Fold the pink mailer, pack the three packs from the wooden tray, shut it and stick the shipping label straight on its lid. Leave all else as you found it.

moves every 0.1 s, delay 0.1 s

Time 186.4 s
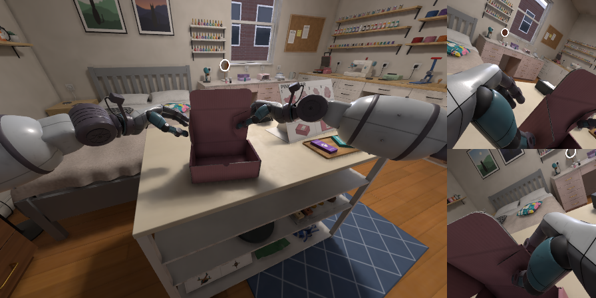C532 R515555389414550493486491599004t522535653i531558653m507561653e646541285 L463555379585549521514517403060t522483653i530402655m506402654e341550261 E501532

L517502497t500496500i500505500m500505500e505502509
Ri498490495m500492495 L517501499t500496500i500505500
L516501501i500505500m500505500
L514501503t500497500i500506500m500504500
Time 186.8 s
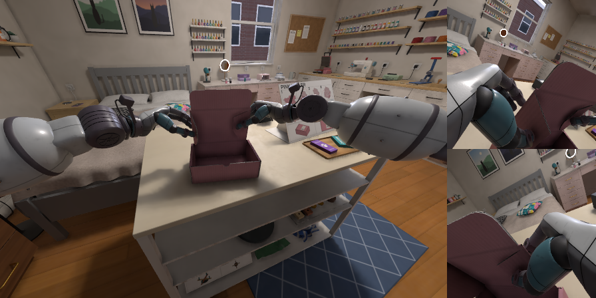C532 R515555389414550493486491599004t522535653i531558653m507561653e646541285 L469555378584549522514518403048t521477653i530409655m506408654e343552265 E501532

L512500504t500496500i500506500m500504500
L511499505t500501500i500506500m500504500
L509499506i500506500m500504500
L508499505i500506500m500504500
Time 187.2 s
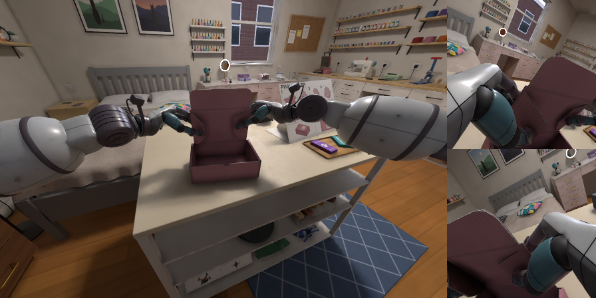C532 R515555389414550493486491599004t522536653i530560654m506561653e646541285 L476555379584549521514518403038t521473653i530417655m506414654e346554270 E501532

L507500505i500506500m500504500
L506500505i500506499m500504500
Rt497522493i498488495m501490495 L505500504i500500499m500504500
L503500503i500498500m500504500
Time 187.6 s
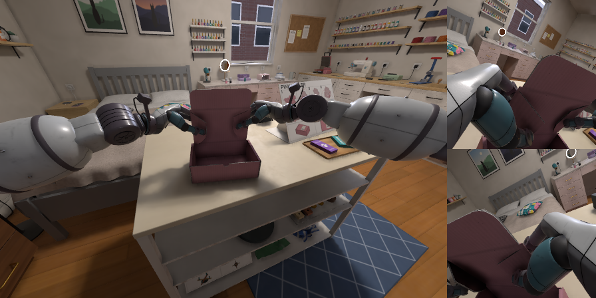C532 R515555389414550493486491599004t522536653i530560654m506561653e646541285 L478555381585549521514518403035t521476653i530423655m506418654e348555273 E501532

L502500503m500504500
L502500502m500504500
L502500501m500505500
Lm500505500
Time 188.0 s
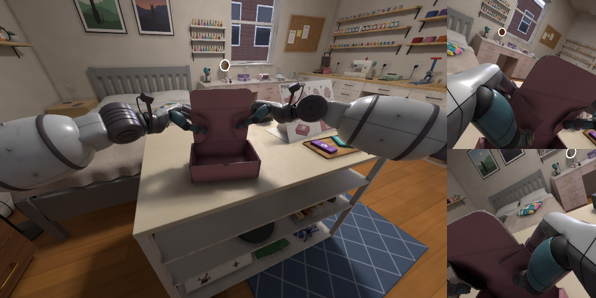C532 R515555389414550493486491599004t521536653i528560654m506561653e646541285 L479555382585549521514518403034t521476653i530422655m506424654e349555274 E501532

Lm500505500
L501501500t501493499i500503499m500501499
Lt502484498i500509497m500502498
Lt502476496i500514496m500505497
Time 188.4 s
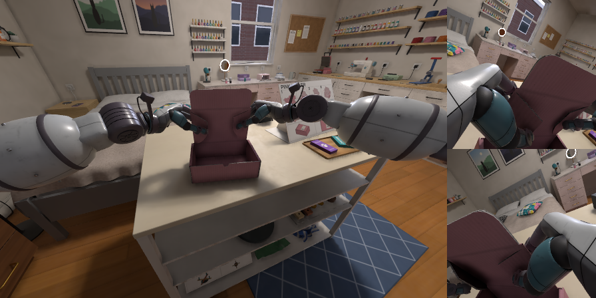C532 R515555389414550493486491599004t521536653i528560654m506561653e646541285 L480555382584549522514518403031t521476653i530422655m506427655e349555274 E501532

Lt502478495i500513496m500508497
Lt501484496i499513496m501511496
Li499512497m501510497
Lt500491498i499512496
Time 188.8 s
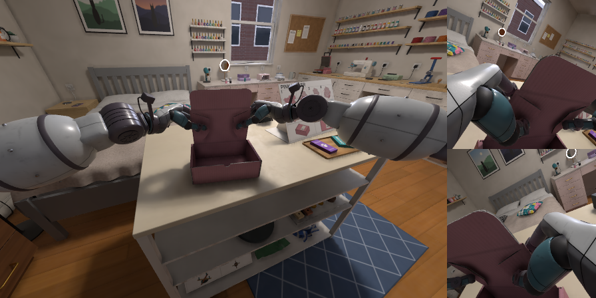C532 R515555389414550493486491599004t521536653i528559654m506561653e646541285 L480555382584549522514518403005t523457650i530432652m506432652e349555275 E501532

R500502501500500500500t498517495i501490496m501492495 Lt500493498i500508497m500506498
R501503500505499501500t499506499i501497499m500497499 L501501499500499500500t500497499i500502499m500501499
R501503499509498501500t500499500i500501500m500501500 L501501497501498500500t500499500i500498500m500498500
R502503499507498501500 L501501497500499500500t500500499
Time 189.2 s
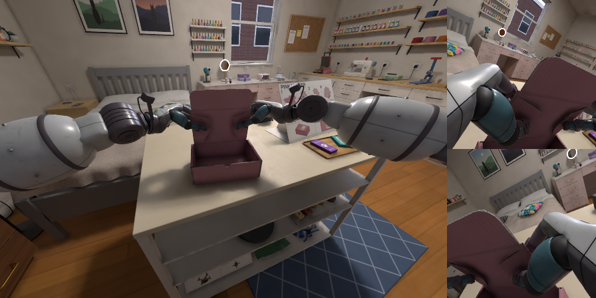C532 R515555389413550493485488598005t521535653i528560654m506561653e646543284 L480555382584549522515518403005t522459651i529433652m506433653e349555274 E501532

Ri499501500 L500501499499500500500i500498499m500498499
R502501500499499500500t499500500m500501500 L499500500498500500500t500501499m500499499
R502499500498500500500t500498500i499503500m500504500 L497500500497500500500t500503500i500497500m500497499
R503500500498500500500t500495499i500509499m500511500 L496500499t500509501i500488501m500490500
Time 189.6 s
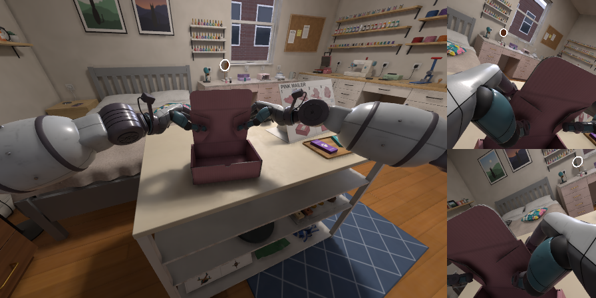C532 R516556388413549494484482597008t521534653i528562654m506563653e646546283 L480555381584549523516518403009t522460650i529430652m506430653e349556274 E501532

R504500500498500500500t500492499i501518499m500514500 L496500498498500500500t499516502i501480502m500481501
R506500499t501490500i501526498m500518501 L496500497t499522502i501477501m500477501e496494496
R506500498499500500500t501487500i502523499m500516501 L495500497499500500500t500525501i500484501m500482501
R507500498499500499500t501486500i502514501m500514501 L494501497499500499500t500524500i500490501m500489501
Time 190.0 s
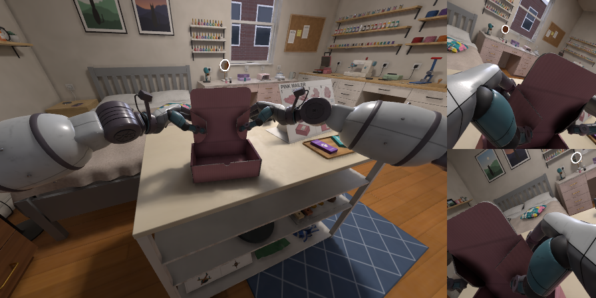C532 R517556388413549493484485598027t521527652i528574653m506575653e647546282 L479555381584550521516514402036t522472652i530415654m506416653e348554273 E501532

R508499499499500499500t501484499i501508502m500512500e503497496 L493500497498500499500t500514500
R509500500499500500500t500489500i501507502m500511500e503498496 L491500496t500499500
R510500500t500496501m500508500 L490500496t500491501
R512501500499500500500t500501501 L489501497t500490501
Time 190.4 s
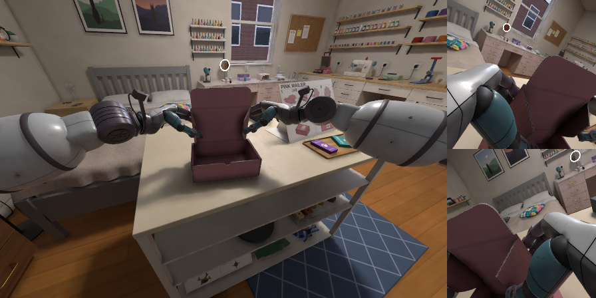C532 R521555387414550492484487598067t522508652i530596655m506594654e648545281 L475555379585549520516512402075t521496653i530401655m506401654e346552270 E501532

R513500502m500502500 L488500498t500493500
R513500503t500502500 L487500499t500496500
R513500504t500502500 L486500500
R515500506t500503500 L484500501
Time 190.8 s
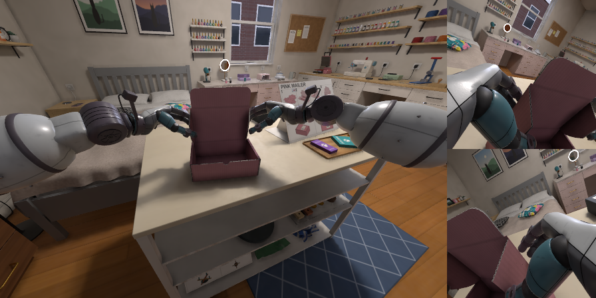C532 R526555388414550492484488598069t522509653i530599655m506599654e650547279 L470555378585549520516513402064t521486653i530401655m506401654e344551266 E501532

R517499507t500503500 L482500502
R518499506501498498500t500504500 L481500500499501503500
R519500503502497495500e501498499 L480499497500503506500
R518499498503495490500t500503500e502492498 L483499493500506510500
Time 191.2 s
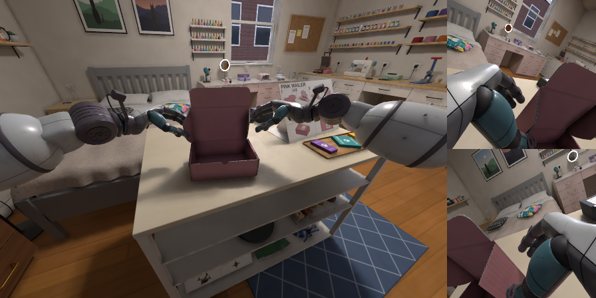C532 R533555391414551491483487598066t522512653i530599655m506599654e651549277 L463555378584550520516512402064t522485653i530401655m506401654e341549261 E501532

R516498494505493487500t500503500e501489500 L487500490500508514500
R514499493505491485500 L489499488500508516500t500499500
R514500493505491484500t499502500 L490500488500509517500t500498500
R513500492505491484500 L490499488500509517500e499488499
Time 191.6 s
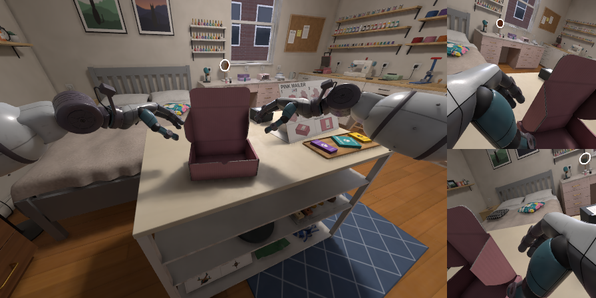C532 R540556389423563488473485595064t522515653i530599655m506599654e651545277 L457555375577562513506514401064t521485653i530401655m506401654e339545258 E501532

R513499492505491484500 L489499488500509517500e500488501
R513499491505491484500 L489499488500509517500e501491503
R512500492505492485500 L490500489500508515500e501492502
R508500496503495491500 L494499494500505510500e501494502
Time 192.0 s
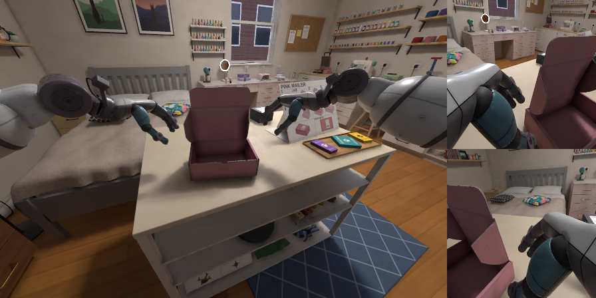C532 R547556385444581485456486589062t521516653i530599655m506599654e651540277 L451555368558581504488513402062t522484653i530401655m506401654e339540258 E501532

R503499498
L500502500499501501500
hold
hold
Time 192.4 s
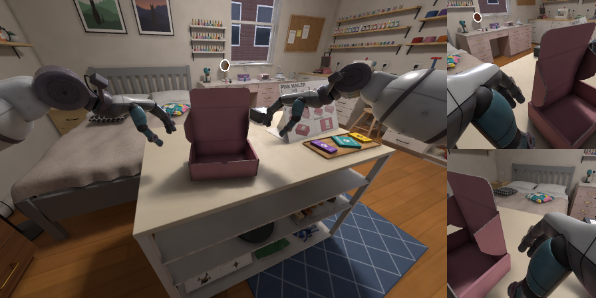C532 R549557384451586485451488586062t521516653i530599655m506599654e651539277 L449556367551586501482512402062t522484653i530401655m506401654e339539259 E501532

hold
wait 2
R500498498
R499497497 L501500499
hold
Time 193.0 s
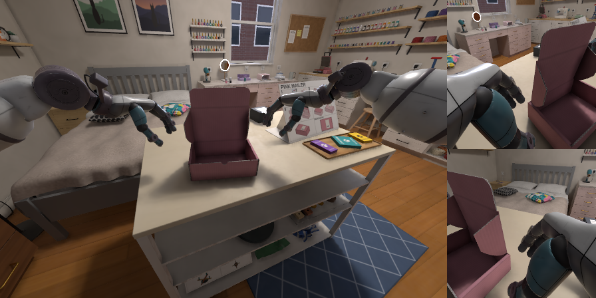C532 R549557384451586485451488587062t521516653i530599655m506599654e651539277 L449556367551586501482512402062t522484653i530401655m506401654e339539259 E501532

hold
hold
E496499
E476493
E445483
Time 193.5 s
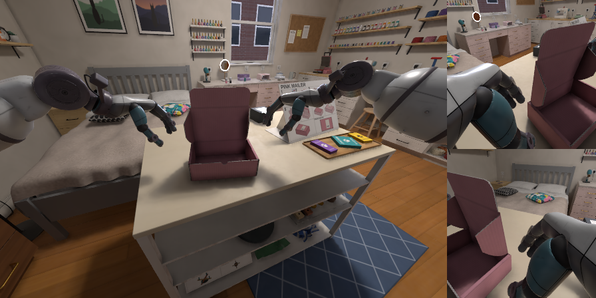C532 R549556384451586484451488586062t521516653i530599655m506599654e651539277 L449556366551586501482512402062t522484653i530401655m506401654e339539258 E501532

E415473
E400469
E407471
E435480
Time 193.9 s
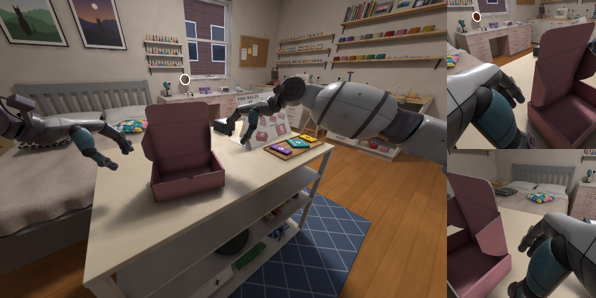C527 R503558390457586471429488569062t521516653i530599655m506599654e631540317 L413558345549586515510512401062t522484653i530401655m506401654e338541211 E485527

hold
hold
hold
hold
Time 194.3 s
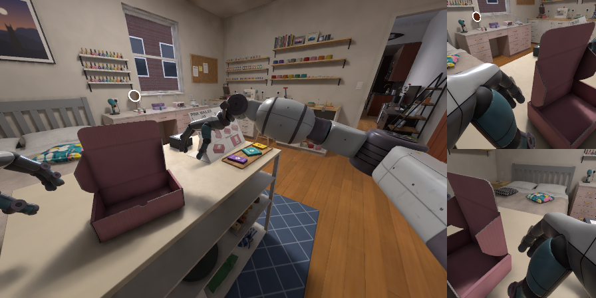C523 R467559386465586463415488552062t521516653i530599655m506599654e609542343 L389559322544586525532512406062t522484653i530401655m506401654e345543175 E472523

hold
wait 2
B503496502
B509488506
B515480510
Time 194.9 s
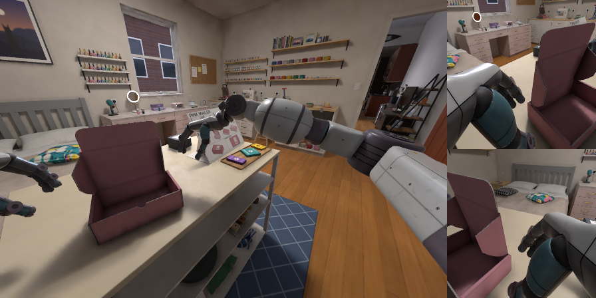C523 R467559386465586463415488551062t521516653i530599655m506599654e608542344 L389559322544586526532512406062t522484653i530401655m506401654e346543174 E472523

B519475512
B520474513
B517477511
B511485508
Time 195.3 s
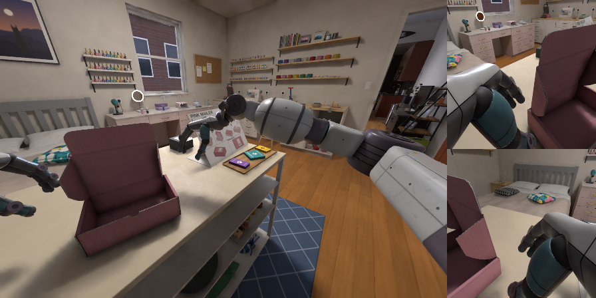C523 R467560386465586462415488551062t521516653i530599655m506599654e608542341 L389560322544586526532511406062t522484653i530401655m506401654e345543173 E472523

hold
hold
hold
hold
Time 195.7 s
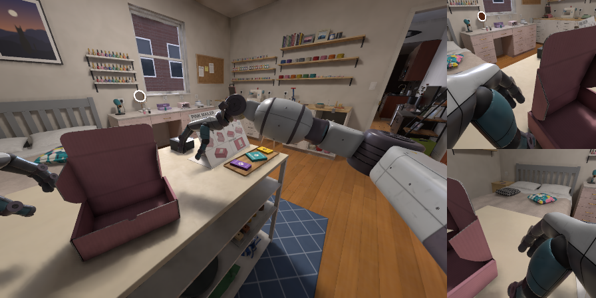C523 R467559386465586462415488551062t521516653i530599655m506599654e608542344 L389559322544586526532512406062t522484653i530401655m506401654e346543174 E472523

hold
hold
hold
hold
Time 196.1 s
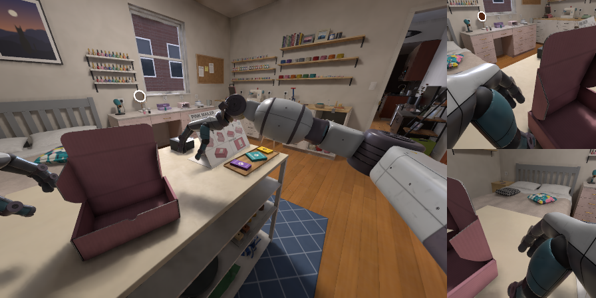C523 R467560386465586462415488551062t521516653i530599655m506599654e608542344 L389559322544586526532511406062t522484653i530401655m506401654e346543174 E472523

R507500505501507497500t500498500i500503500m500503500
R515501510502513493500t500494500i500507500m500506500
R519501512503516491500m500507500
R519502512503517491500
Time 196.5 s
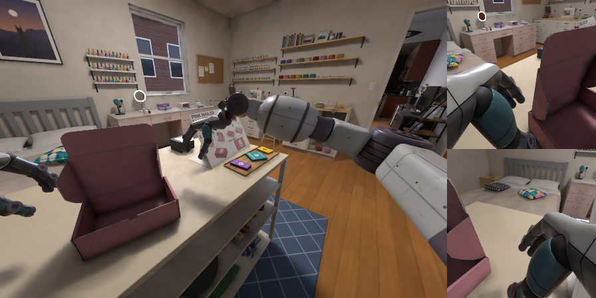C523 R471560389466588468421492561070t521513653i530603655m506603654e610540342 L389559322544586526532512406062t522484653i530401655m506401654e346543174 E472523

R518501512503517491500m500502500
R518501512503516490500
R518502512503516490500e503484497
R517501512503517491500
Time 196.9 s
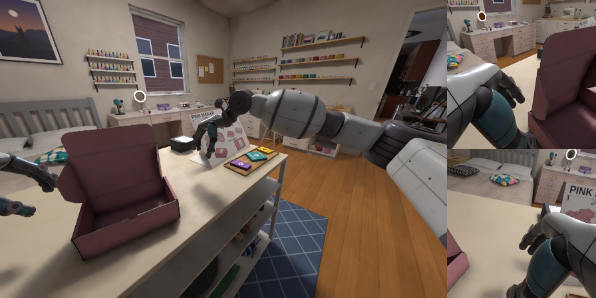C523 R478561395472594479437499578075t521510653i530605655m506606654e614535340 L389559322544586526532512406062t522484653i530401655m506401654e346543174 E472523

R517501512503516491500
R517502512503516490500
R517502513503516490500
R517502513503516490500
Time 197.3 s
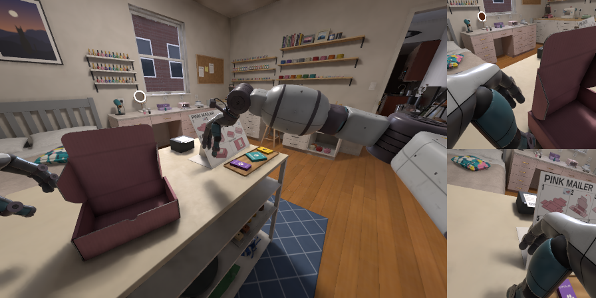C523 R486562400480597489458502591075t521510653i530605655m506606654e615531340 L388560322544586526532512406062t522484653i530401655m506401654e346543174 E472523

R517502512503516490500
R517502512503517490500
R517502512503517490500e490489504
R517503513503516490500e488489505
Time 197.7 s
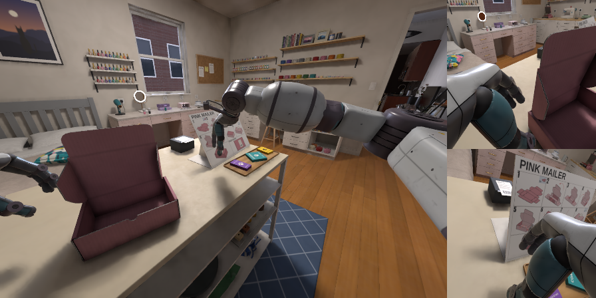C523 R494563406490599496482502598075t521510653i530606655m506606654e612528341 L389560322544586526532512406062t522484653i530401655m506401654e346543174 E472523

R517506513502517492500e489493504
R519509514502517494500e491497504
R520514515501518496500e494501503
R521517516500518498500e494502503
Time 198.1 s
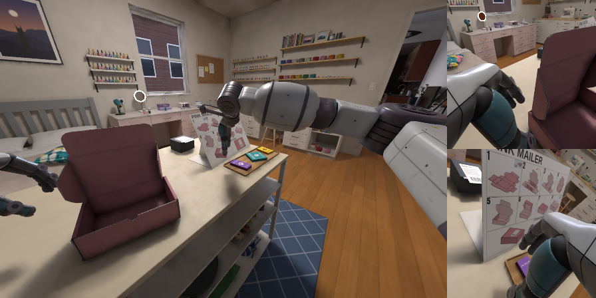C523 R501564411498600500504500600075t521510653i530606655m506606654e609525342 L389559322544586526532512406062t522484653i530401655m506401654e346543174 E472523

R521519516500519499500
R521518516500519499500
R521518515500519499500
R522518515500519499500
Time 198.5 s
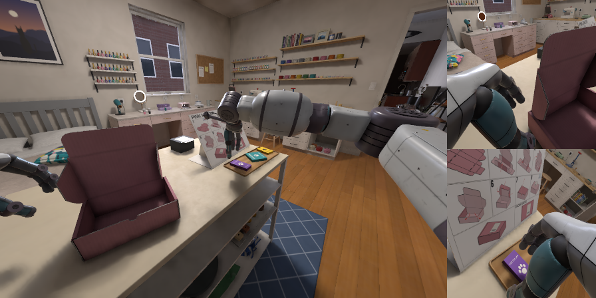C523 R511573419500600500534500594075t521510653i530606655m506606654e607527343 L388560322544586526532512406062t522484653i530401655m506401654e346543174 E472523

R522518516500519499500
R521518515500517499500
R515523511500513499500e495506503
R509525507500508500500e497505502
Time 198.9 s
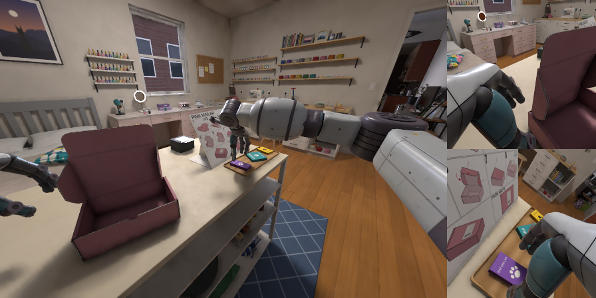C523 R520580426500600500557500582075t521510653i530606655m506606654e605530344 L388560322544586526532512406062t522484653i530401655m506401654e346543174 E472523

R503517503
R501505501501501500500
hold
hold
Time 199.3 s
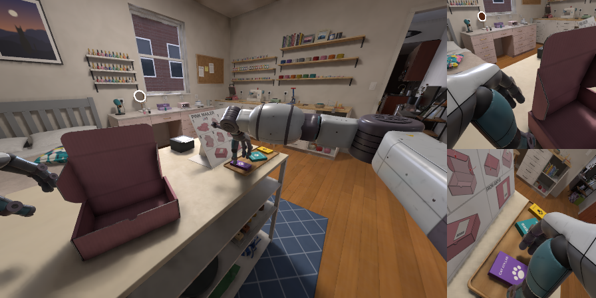C523 R522586427500600500561500579075t521510653i530606655m506606654e604531345 L389559322544586526532512406062t522484653i530401655m506401654e346543174 E472523

R501510499t500502500i500499500m500498500
R502518498t500505500i500496500m500495500
R503518498t500509500i500492500m500492500
R502509499t500511500i500490500m500490500
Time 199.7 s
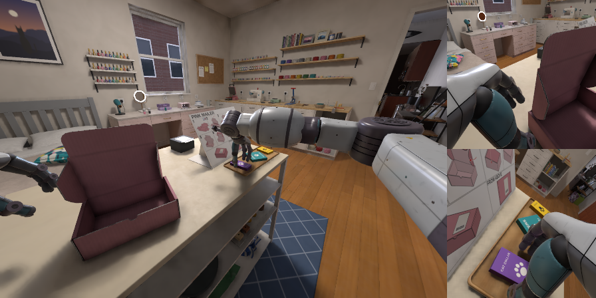C523 R522590426500600500561500579072t521512653i530604655m506604654e605533345 L389559322544586526532512406062t522484653i530401655m506401654e346543174 E472523

R501504499t500511500i500489500m500489500
Rt500510500i500489500m500489500
Rt500507500i500494500m500495500
Rt500498500i500499500m500501500
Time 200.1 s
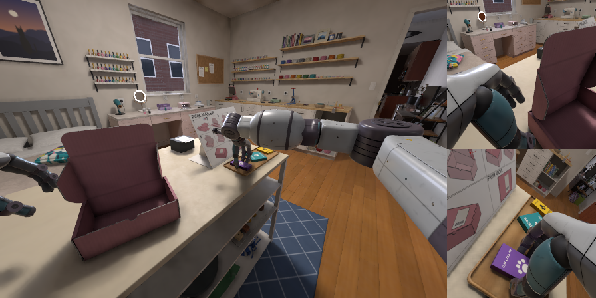C523 R522592426500600500561500579047t521524654i530591655m506591655e606534344 L389559322544586526532512406062t522484653i530401655m506401654e346543174 E472523

Rt501505499i500496499m500499499
Rt501512498i500491498m500496499
Rt501517497i499489498m500494499
Rm500495499
Rt501518497i499487498m500493499
hold
R500498500
R499487500
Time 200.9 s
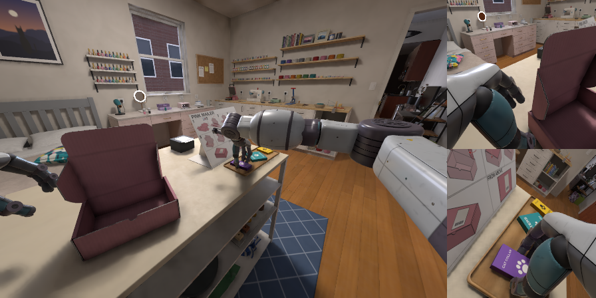C523 R523592426500600500561500579044t521525653i529589655m506590655e606534344 L389559322544586526532512406062t522484653i530401655m506401654e346543174 E472523

R501476502e500490499
R510473511t501516497i500489498e502489498
R520478521m500495498e503492498
R523488523499506500500t501515497e499496500
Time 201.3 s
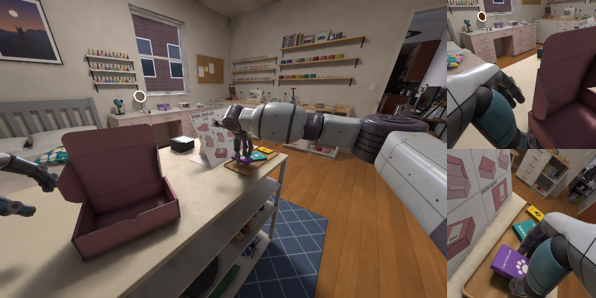C523 R525583429500600500561500579044t521525653i530589655m506590655e606531344 L389559322544586526532512406062t522484653i530401655m506401654e346543174 E472523

R519495521500512500500i500490497e492497503
R515499518500516499500t501516497i500490498
R514499516500517499500
R515500515501518499500t501518497i500489498
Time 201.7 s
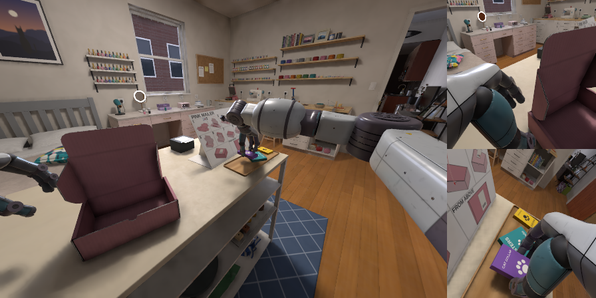C523 R533582438500600499574501567044t521524653i530589655m505590654e603530345 L388560322544586526532512406062t522484653i530401655m506401654e346543174 E472523

R515500516501518499500m501494499
R514501516500518500500
R514501516500517500500
R514501516501517499500e480499506
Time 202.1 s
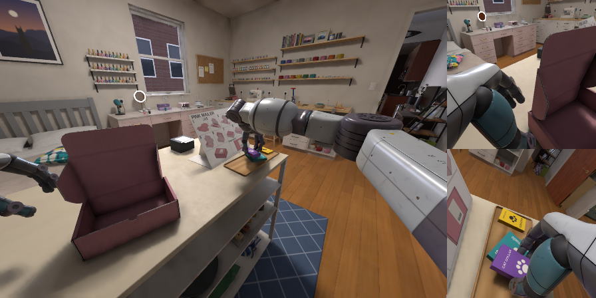C523 R539582444499600499589501545044t521525653i530589655m506590655e596531348 L388560322544586526532512406062t522484653i530401655m506401654e346543174 E472523

R515502516501515499500e480497506
R515508516500509499500
R514514516
R510516510
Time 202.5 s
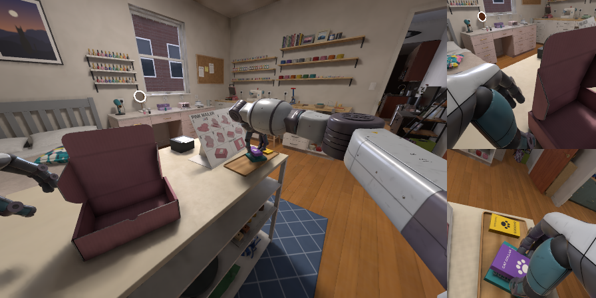C523 R546584451500600499596500529044t521525653i530589655m506590655e588531350 L388560322544586526532512406062t522484653i530401655m506401654e346543174 E472523

R504513504
R500507500501500500500
hold
hold
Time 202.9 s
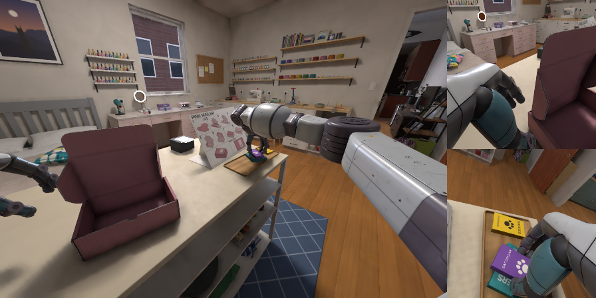C523 R547589453500600500596500529044t521525653i530589655m506590655e587534351 L388560322544586526532512406062t522484653i530401655m506401654e346543174 E472523

hold
Rt501514498i500491499m500495499
R500499500t500505500i500497500m500498500
R500498500t500499500i500501500m500501500
R500496500
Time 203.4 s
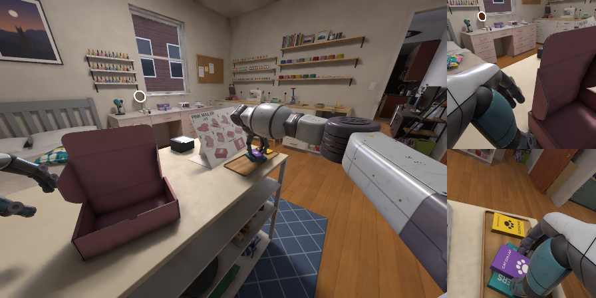C523 R547589453500600500596500529045t521524653i530589655m506590655e587534351 L388560322544586526532512406062t522484653i530401655m506401654e346543174 E472523

R500487500m500501500
R501478501500499500500t500500499i500501500m500501500
R509480508500495500500t500498500i500503500m500503500
R518489516500490500500t500494500i500508500m500507500
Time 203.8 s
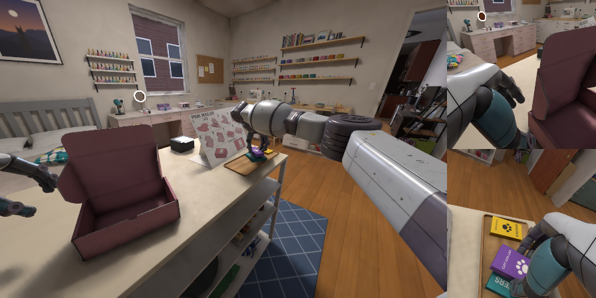C523 R547584453500600500595500530049t521522653i530591655m506592655e587532350 L388560322544586526532511406062t522484653i530401655m506401654e346543174 E472523

R527497523500486500500t501491500i500510499m500509499e513497496
R531501527501484500500t501490500i500511500m500510500e515499496
R534503528501483500500t501490500i500510500m500510500e515501496
R531504527501483501500t500492500i500508500m500508500e513504497
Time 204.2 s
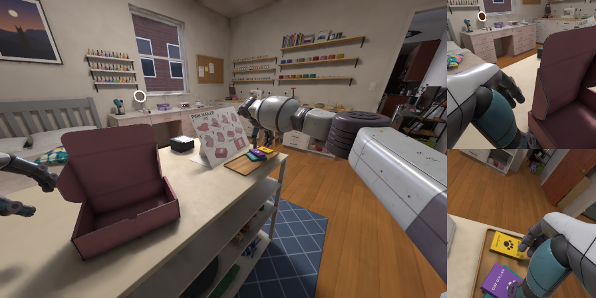C523 R557580462501600499588500547066t521514653i530601655m506601654e591530349 L389559322544586526532511406062t522484653i530401655m506401654e346543174 E472523

R523512520501488501500t500495500e510507497
R514519511501493500500e508509498
R505515505m500501500e506504497
Re503502499
